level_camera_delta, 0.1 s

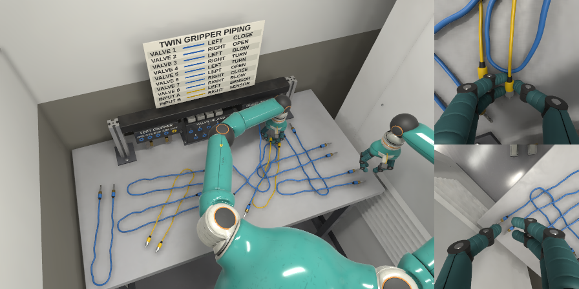R 564 921 556, 2 100 -1, -93 3 36, 15, tips 0 -17 146, 12 15 146, -12 15 146. L 271 1112 817, 0 100 0, -98 0 17, 7, tips 0 17 145, 12 -6 146, -12 -8 146. Base. Camera 1128, 2 82 58, 100 -2 0

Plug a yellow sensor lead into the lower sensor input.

R500500500500500500501t500500500i500500500m500500500 L498502500500500500493t500485494i500511495m500512495 B500500500
